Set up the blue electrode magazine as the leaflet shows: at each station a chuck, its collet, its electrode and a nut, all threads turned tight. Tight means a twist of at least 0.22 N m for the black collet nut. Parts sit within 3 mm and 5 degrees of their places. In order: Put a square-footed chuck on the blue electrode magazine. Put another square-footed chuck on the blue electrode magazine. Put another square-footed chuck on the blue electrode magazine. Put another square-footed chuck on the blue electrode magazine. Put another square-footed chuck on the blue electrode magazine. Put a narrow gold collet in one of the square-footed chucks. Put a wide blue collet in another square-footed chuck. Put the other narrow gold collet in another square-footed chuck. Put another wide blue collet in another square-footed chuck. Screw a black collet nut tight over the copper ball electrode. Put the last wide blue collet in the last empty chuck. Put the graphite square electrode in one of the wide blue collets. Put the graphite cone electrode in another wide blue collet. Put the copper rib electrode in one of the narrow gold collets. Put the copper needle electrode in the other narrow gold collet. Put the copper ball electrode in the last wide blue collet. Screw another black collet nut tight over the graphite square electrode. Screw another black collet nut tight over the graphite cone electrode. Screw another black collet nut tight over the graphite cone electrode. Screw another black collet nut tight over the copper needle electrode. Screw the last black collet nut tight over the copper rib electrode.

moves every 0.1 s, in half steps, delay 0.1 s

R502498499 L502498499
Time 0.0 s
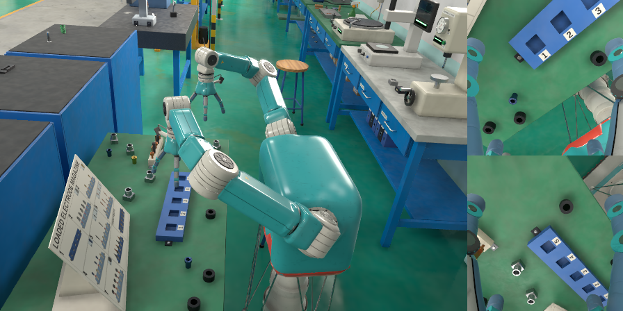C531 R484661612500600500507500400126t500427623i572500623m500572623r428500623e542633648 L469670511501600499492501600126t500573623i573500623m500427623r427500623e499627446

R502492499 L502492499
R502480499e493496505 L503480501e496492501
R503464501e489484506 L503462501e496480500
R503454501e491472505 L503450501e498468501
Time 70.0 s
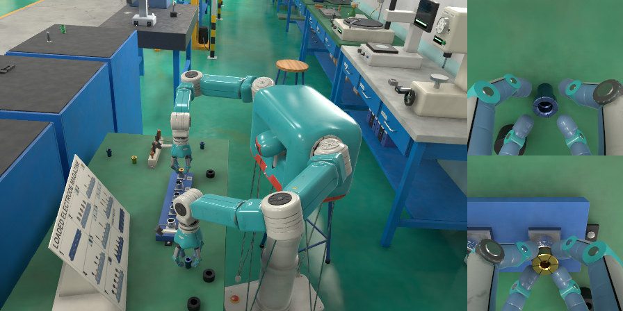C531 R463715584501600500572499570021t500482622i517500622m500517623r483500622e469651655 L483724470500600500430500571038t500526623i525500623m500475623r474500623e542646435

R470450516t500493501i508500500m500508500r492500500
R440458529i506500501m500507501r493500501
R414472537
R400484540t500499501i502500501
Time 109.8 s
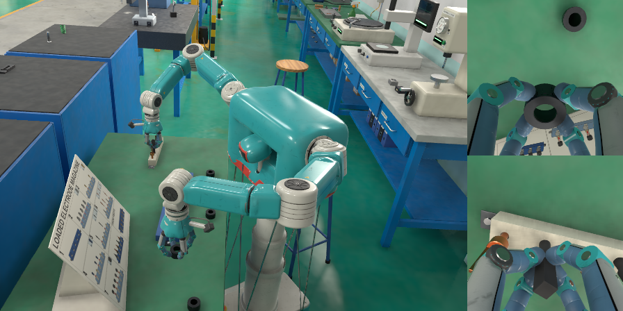C531 R428713629501600500552500585006t500490621i510500621m500510621r491500620e468629680 L477694448501600501550500414029t500521623i521500622m500478623r478500623e547633430

R511428483500508500500t500525480m500466469r533500471 Lt499482491i476499486m496527485r528499484
R527430453500520500500 Lt499482491i476499486m496527485r528499484
R542446424502534499500t500525481i467500471m500466471 Lt499482491i476499486m496527485r528499484
R556470404502544499500e451518467 Lt499482491i476499486m496527485r528499484
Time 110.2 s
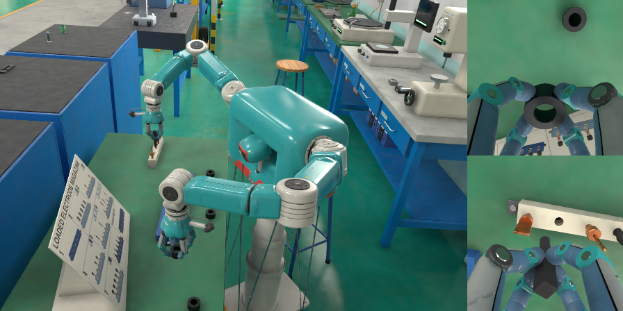C531 R432699622500600499561501580006t500490621i510500621m500510621r491500621e471625681 L477694448501600500550500414029t500521623i521500622m500478623r478500623e547633430

R560486394500550500500r532500472e437524453 Lt499482491i476499486m496527485r528499484
R563490390499552498500e428532440 Lt499482491i476499486m496527485r528499484
R563492390501552497500e421534421 Lt499482491i476499486m496527485r528499484
R561492391502554499500 Lt499482491i476499486m496527485r528499484
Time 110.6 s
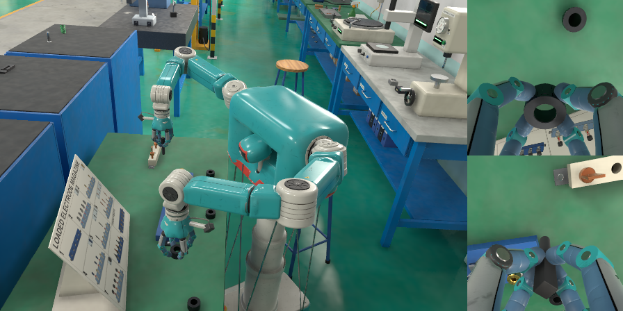C531 R445696598500600500585500553006t500490621i510500621m500510621r491500621e458630671 L477694448501600500550500414029t500521623i521500622m500478623r478500623e547633430

R562492393500554500500t500524482i468499472m500467472r532499473 Lt499482491i476499486m496527485r528499484
R564490392500554500500i468499472r532499473 Lt499482491i476499486m496527485r528499484
R557498401500548500500i468499472r532499473 Lt499482491i476499486m496527485r528499484
R546514418500540500500i468499472r532499473 Lt499482491i476499486m496527485r528499484
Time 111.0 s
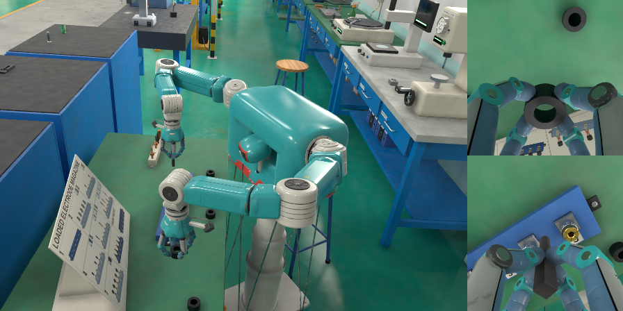C531 R458695575500600500599500516006t500490621i510500621m500510621r490500621e442637648 L477694448501600500550500414029t500521623i521500622m500478623r478500623e547633430

R531522447499526498500 Lt499482491i476499486m496527485r528499484
R516518479499512498500 Lt499482491i476499486m496527485r528499484
R506508498 Lt499482491i476499486m496527485r528499484
Lt499482491i476499486m496527485r528499484
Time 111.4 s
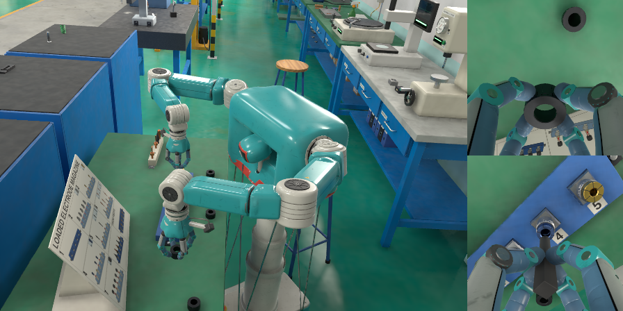C531 R463699565500600500600500500006t500490621i510500621m500510621r490500621e437642632 L477694448501600501550500414029t500521623i521500622m500478623r478500623e547633430

R501498502498500501500 Lt499482491i476499486m496527485r528499484
Lt499482491i476499486m496527485r528499484
Ri468499473r531499474 Lt499482491i476499486m496527485r528499484
Lt499482491i476499486m496527485r528499484
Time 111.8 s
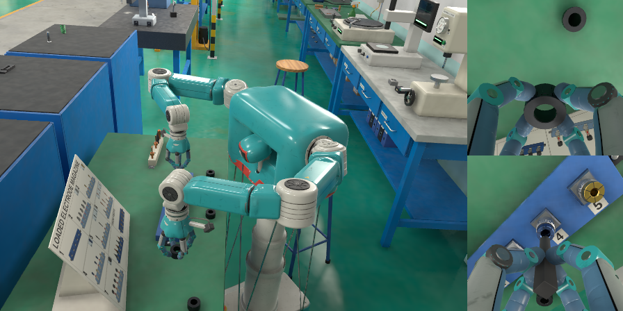C531 R463700565500600499600500500006t500490621i510500621m500510621r490500621e437642633 L477694448501600501550500414029t500521623i521500622m500478623r478500623e547633430

Lt499482491i476499486m496527485r528499484
R500502500503502501500i468499473m500468473r531499474 Lt499482491i476499486m496527485r528499484
R500506500i468499472r531499474 Lt499482491i476499486m496527485r528499484
R500508500503502501500i468499472r531499474 Lt499482491i476499486m496527485r528499484
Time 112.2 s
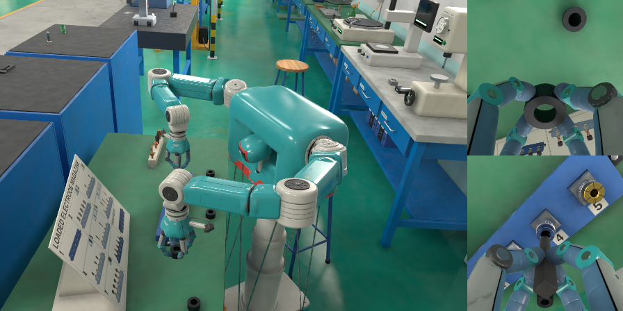C531 R462700565500600500600500500006t500490621i510500621m500510621r490500621e437642632 L477694448501600501550500414029t500521623i521500622m500478623r478500623e547633430

R503510501i468499472r531499474 Lt499482491i476499486m496527485r528499484
R503510501502502499500i468499472r531499474 Lt499482491i476499486m496527485r528499484
R503508501i468499472r531499474 Lt499482491i476499486m496527485r528499484
R501508502i468499472r531499474e500500500 Lt499482491i476499486m496527485r528499484
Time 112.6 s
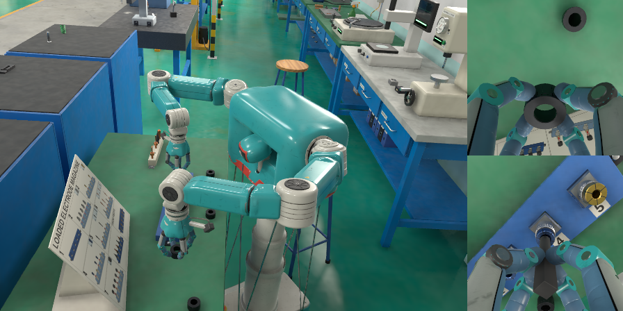C531 R462703565500600502600500498006t500490621i510500621m500510621r490500621e437644631 L477694448501600501550500414029t500521623i521500622m500478623r478500623e547633430

R501508502i468499472r531498474 Lt499482491i476499486m496527485r528499484
R501508502i468498472r531498474 Lt499482491i476499486m496527485r528499484
R503508501i468498472r531498474 Lt499482491i476499486m496527485r528499484
R503508501i468498472r531498474 Lt499482491i476499486m496527485r528499484
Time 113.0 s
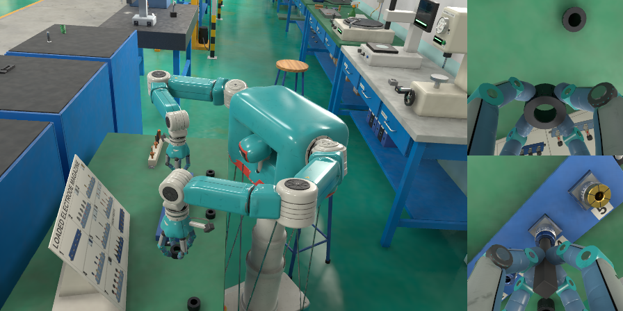C531 R462705565500600502600500498006t500490621i510500621m500510621r490500621e437644631 L477694448501600501550500414029t500521623i521500622m500478623r478500623e547633430

R503508501i468498472r531498474 Lt499482491i476499486m496527485r528499484
R502508499i468498472r531498474 Lt499482491i476499486m496527485r528499484
R500510500i468498472r531498474 Lt499482491i476499486m496527485r528499484
R501510502i468498472r531498474 Lt499482491i476499486m495527485r528499484
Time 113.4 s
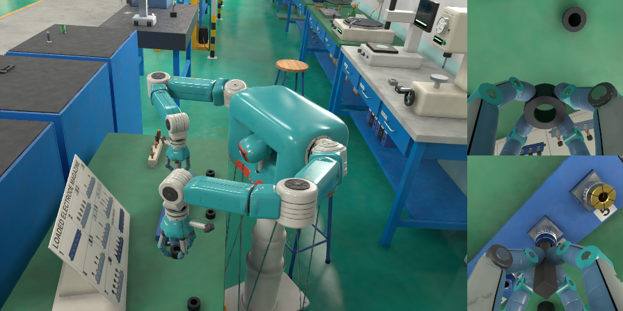C531 R462707565500600502600500498006t500490621i510500621m500510621r490500621e437646631 L477694448501600501550500414029t500521623i521500622m500478623r478500623e547633430

R503508501i468498472r531498474 Lt499482491i476499486m495527485r528499484
R503508501i468498472r531498474 Lt499482491i476499486m495527485r528499484
R501508502i468498472r531498474 Lt499482491i476499486m495527485r528499484
Ri468498472r531498474 Lt499482491i476499486m495527485r528499484
